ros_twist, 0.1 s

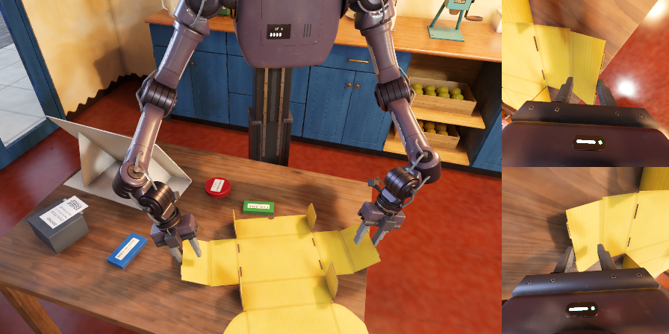R 468 -321 50, 12 28 -95, 2 96 28, 46. L 479 186 51, 11 -28 -95, 2 96 -28, 46. Base. Camera 1071 -226 844, -77 10 -63, 12 99 1

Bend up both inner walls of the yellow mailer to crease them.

right_twist: {linear: {x: 0.015, y: 0.107, z: 0.096}, angular: {x: -0.48, y: -0.25, z: 0.00}}
right_gripper: {position: 0.045}
left_twist: {linear: {x: -0.018, y: -0.107, z: 0.088}, angular: {x: 0.56, y: -0.27, z: 0.09}}
left_gripper: {position: 0.045}
cmd_vel: {linear: {x: 0.000, y: 0.000}, angular: {z: 0.00}}
